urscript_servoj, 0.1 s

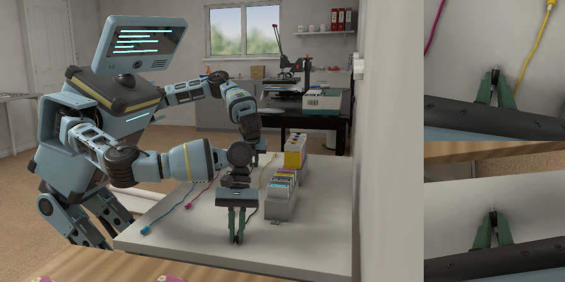R joints 107 33 -68 61 -133 101 -77, 670 -394 15, 8 -43 -90, -99 -16 -1, 12. L joints 139 23 -124 85 -83 87 -27, 565 234 15, -5 42 -91, 99 11 0, 12. Torso joints 322. Camera 929 -1283 493, -33 91 -24, 94 33 -3
servoj([1.8685, 0.5740, -1.1932, 1.0657, -2.3205, 1.7558, -1.3524]) # right
rq_move(226) # right
servoj([2.4177, 0.3955, -2.1619, 1.4846, -1.4559, 1.5189, -0.4674]) # left
rq_move(227) # left
set_torso([0.322])

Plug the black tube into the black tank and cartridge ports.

servoj([1.8653, 0.5691, -1.1946, 1.0539, -2.3218, 1.7440, -1.3556]) # right
rq_move(255) # right
servoj([2.4104, 0.3938, -2.1649, 1.4753, -1.4624, 1.5108, -0.4707]) # left
rq_move(255) # left
